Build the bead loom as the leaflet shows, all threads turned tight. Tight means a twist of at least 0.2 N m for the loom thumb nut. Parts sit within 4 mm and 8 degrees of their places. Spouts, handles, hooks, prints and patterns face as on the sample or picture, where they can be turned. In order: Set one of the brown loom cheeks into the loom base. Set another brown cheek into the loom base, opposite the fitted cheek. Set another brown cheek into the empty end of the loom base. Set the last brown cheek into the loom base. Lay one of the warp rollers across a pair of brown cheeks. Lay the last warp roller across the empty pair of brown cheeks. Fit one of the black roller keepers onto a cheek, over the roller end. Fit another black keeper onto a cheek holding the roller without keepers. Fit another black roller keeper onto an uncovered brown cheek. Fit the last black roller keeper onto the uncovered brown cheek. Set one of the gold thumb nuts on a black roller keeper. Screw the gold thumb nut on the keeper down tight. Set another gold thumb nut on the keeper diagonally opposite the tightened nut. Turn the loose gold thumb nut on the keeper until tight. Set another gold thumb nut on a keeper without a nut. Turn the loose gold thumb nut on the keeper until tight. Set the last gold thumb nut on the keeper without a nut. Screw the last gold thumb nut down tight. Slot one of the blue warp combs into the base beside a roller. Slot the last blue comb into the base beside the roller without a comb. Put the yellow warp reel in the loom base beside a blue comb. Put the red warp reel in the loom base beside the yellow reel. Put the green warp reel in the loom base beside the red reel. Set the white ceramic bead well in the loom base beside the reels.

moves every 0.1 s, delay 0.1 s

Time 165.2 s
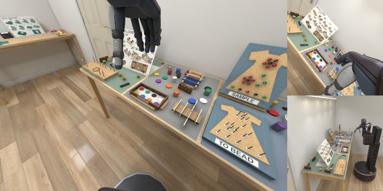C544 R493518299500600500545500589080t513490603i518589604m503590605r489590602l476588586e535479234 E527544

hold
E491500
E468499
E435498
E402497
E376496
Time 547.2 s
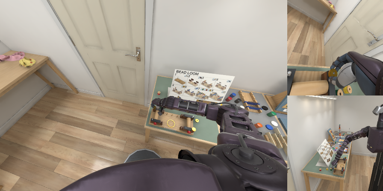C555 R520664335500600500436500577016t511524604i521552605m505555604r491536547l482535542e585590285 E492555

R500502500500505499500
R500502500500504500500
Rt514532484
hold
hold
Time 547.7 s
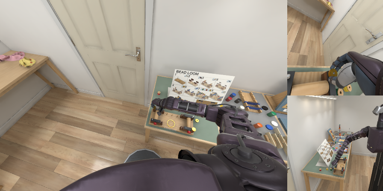C555 R520664335500600500439500579017t512524604i521552605m505555604r491536547l482535542e585591284 E492555

R500502500500504499500
R501502500500506499500t505529486m499486494
R502501499500507499500t492512495i498490496m500489495
R502500498500507500500t491507498i499491497m500492497
Ri499490497
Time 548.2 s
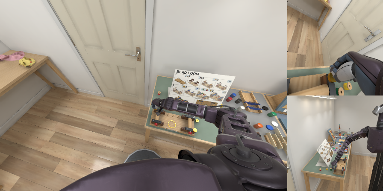C555 R520664335500600500446500584000t525547596i519546603m505547602r491536547l482535542e585593282 E492555

Rt492508497i499488496m499491497
R502501498500501499500t492509496m499490496
Rt491510495i498488495m499490496
R502501497i497488495m500490495r500501500
Rt490503499i497492498m500493498r500501498l500501499
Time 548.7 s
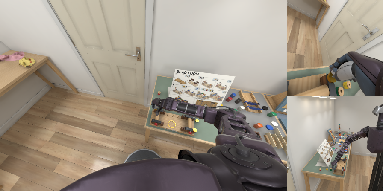C555 R520664335500600500447500585000t526546597i519545604m505546603r491536547l482535542e585593282 E492555

R500499499500500500500t489495502i499497500m500497500
Rt489487505i500501502m499502502r500501498l500501499
Rt489487504i501502501r500500501l500499501
R500500499t490491503i501501501r500499503l501498503
Rr500498504
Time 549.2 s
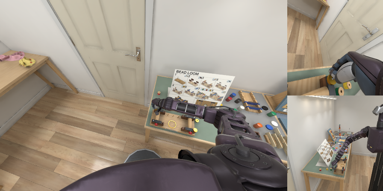C555 R519664335499600499447500585000t520539599i519548606m505547605r492536547l481535542e584594282 E492555

Rt496500500i499495498m500497498r500499501
R502500499t496500500i499496498r500500501l500500501
R502498499t496495502i499500500m500500499r500500502l500500501
R501494500t495490504i501503501m500504502r500499506l500499504
R501489500t496489504i501503501r500500504l500499503
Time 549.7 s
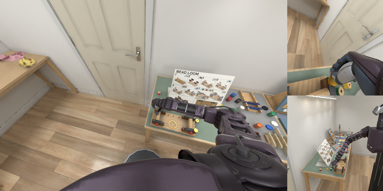C555 R519663335499600499447500585000t518538600i518548606m505546604r492535551l482534546e585593282 E492555

R501487499t495488504i501502500m500503502r500500503
R501487499t495490503r500500502l500500501
R499489500t498498501l500500501
R499492500t500501500l500500501
R498495500t501503501i501499499r500499501l500500501
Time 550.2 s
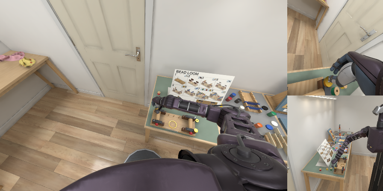C555 R520658335500600500447500585009t512527604i519550606m505549605r492535555l481533548e586591283 E492555

Rl501499502
R499499499
Rt500501500
hold
Rt500494500i500506500m500506500
Rt500487500i500513500m500513500
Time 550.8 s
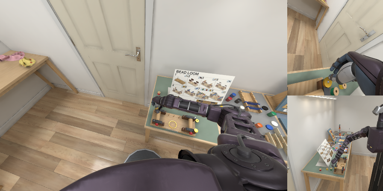C555 R520657335500600500447500585009t513529605i520550605m505550605r492534556l482532550e587590283 E492555

R499498500
R499495500
R499491499
R499487499
R499485499
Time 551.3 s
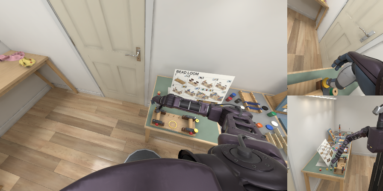C555 R519654335500600500447500585032t513517605i520562605m505562605r492534556l482532550e587589283 E492555

R500486500
R500490500
R499494500
hold
hold
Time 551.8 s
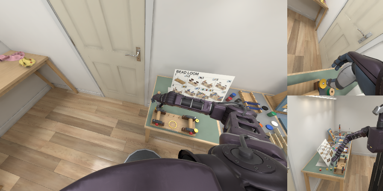C555 R520650335500600500447500585032t513517605i520562605m505562605r492534556l482532550e589587283 E492555

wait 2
Re499508493
Re497518486
Re495524482
Re493525481
Re490526480
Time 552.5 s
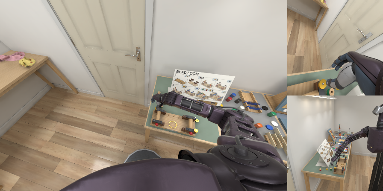C555 R520650335500600499447500585032t513517605i520562605m505562605r492534556l482532550e587595277 E492555

Re487527479
Re484527479
Re481527479
Re478527479
Re478523482
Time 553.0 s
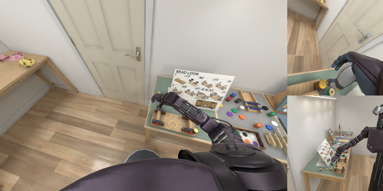C555 R520650335499600499447500585032t513517605i520562605m505562605r492534556l482532550e578609267 E492555

hold
hold
hold
R505500498t500497500i500503500m500503500
R513501496500501500500
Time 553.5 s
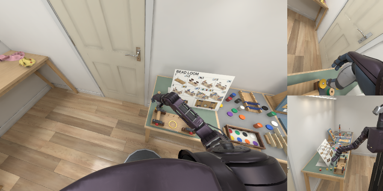C555 R520650335500600500447500585032t513517605i520562605m505562605r492534556l482532550e575612264 E492555

R526503493500503500500
R537504491500504500500
R546506488500505500500
R551506487500505500500e531482473
R554506486500505499500
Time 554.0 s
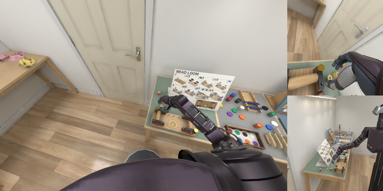C555 R537652331499600499452500588038t513514605i520565606m505565606r492534556l482532550e588606255 E492555

R554506487500505499500
R555506487500505499500
R555507487500505500500
R555507487500506500500
R554506487500506499500
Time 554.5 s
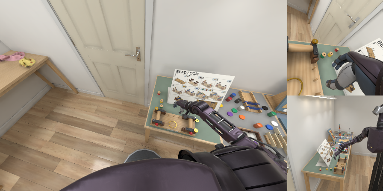C555 R565655325499600500460500592038t513514605i520565606m505565606r492534556l482532550e601592244 E492555

R554506487500505499500
R554506487500505500500
R553508487500505500500
R550509488500505499500e509479500
R541514491500504499500e501498498
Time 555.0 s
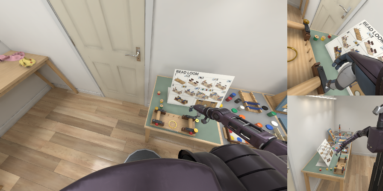C555 R592659318499600500468500595038t513514605i520565606m505565606r492534556l482532550e609577242 E492555

R531520493500504499500
R518525495
R507527497
R500522499
R498515501
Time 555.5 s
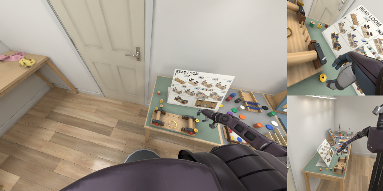C555 R604670316500600500473500596038t513514605i520565606m505565606r492534556l482532550e604587241 E492555

R498507500
hold
R499500500
hold
hold
R498502500
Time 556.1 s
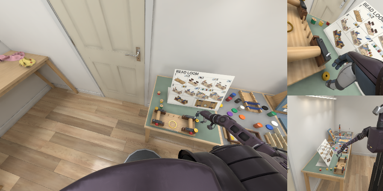C555 R604672316500600500472500596038t513514605i520565606m505565606r492534556l482532550e603589241 E492555

R498506500
R499512500
R499516501
R498517501
R498515500
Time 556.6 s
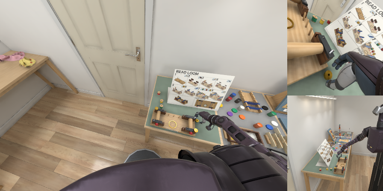C555 R604678316500600500473500596038t513514605i520565606m505565606r492534556l482532550e599595242 E492555

R498510500500500500500
R499505500
R499502500
hold
hold
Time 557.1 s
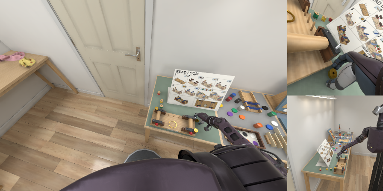C555 R603682316500600500472500596038t513514605i520565606m505565606r492534556l482532550e597598243 E492555

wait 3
R498499501
hold
hold
R499499500
hold
hold
R499499500t500507500i500495500m500494500
hold
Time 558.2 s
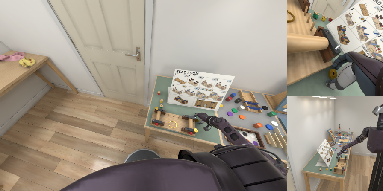C555 R603682316500600500472500596036t513515605i520564606m505564606r492534556l482532550e597598243 E492555

Rt500507500i500494500m500494500
Rt500506500i500494500m500494500
Rt500505500i500494500m500494500
Rt500505500i500494500m500494500
Rt500504499i500498499m500498499
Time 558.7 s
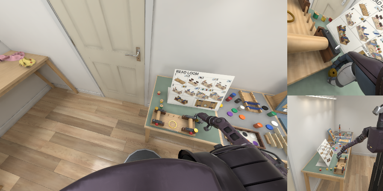C555 R603682316500600500472500596021t513522605i520556606m505555606r492534556l482532550e597598243 E492555

Rt501509497i499497499m500497498r500500499l500501499
Rt501514495i499496498m500495497r500500497l500500498
Rt501515496i499494499l501500498
Rt501513496i499493498m500494497l501500498
Rt501512497r500500498l501500498
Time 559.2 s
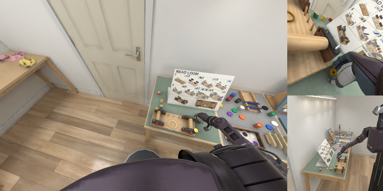C555 R603682316500600500472500596019t513524604i520556606m505556605r492534553l483533548e597598243 E492555

Rr500500498l500500498
hold
Rm499494499r500500498l500500498
R499498500
R499495500
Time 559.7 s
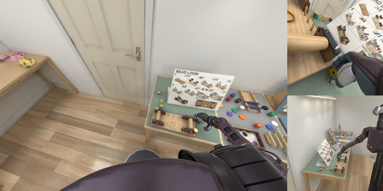C555 R603682316500600500472500596019t513523604i520556605m505555605r492533550l482533545e597598243 E492555

R499490500r500501498l500501499
R499481500
R499473500
R499467500
R498465500t500513497r499501499l500501499e520465498
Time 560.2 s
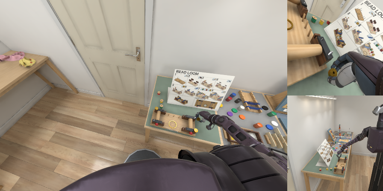C555 R603672316500600500473500596019t513523604i520555605m505555606r492534548l482534544e603589241 E492555

R495466500500498501500e517466500
R491470502500494501500e513472502
R482478503500487500500e506486502
R475486504500481500500r500501499
R468493505500475500500
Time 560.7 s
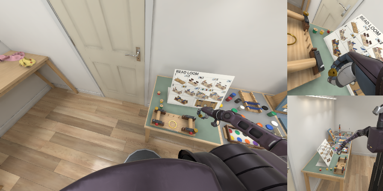C555 R598659317500600500458500591019t513524605i520555605m505555606r491535548l482535543e609578242 E492555

R463497506500472500500
R461499507500469500500
R461499507500469500500
R461499507500469500500
R461500507500470500500
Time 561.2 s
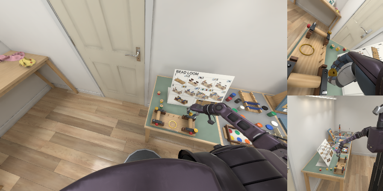C555 R579658320500600500418500558019t513524605i520555605m505555606r491536547l482535543e604586249 E492555

R461500507499470501500
R462499507500470501500
R462499506500470500500
R462499506500470500500
R461499506500469500500e479509534
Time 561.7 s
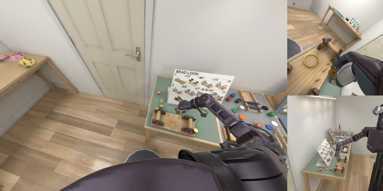C555 R560658323500600500400500508019t513524605i520556605m505555606r491536547l482535543e595595263 E492555

R461499506500469500500e481501538
R462500506500470500500e481496540
R461500506500470500500e478494541
R462499506500470500500e475493541
R462499506500470500500e471492540
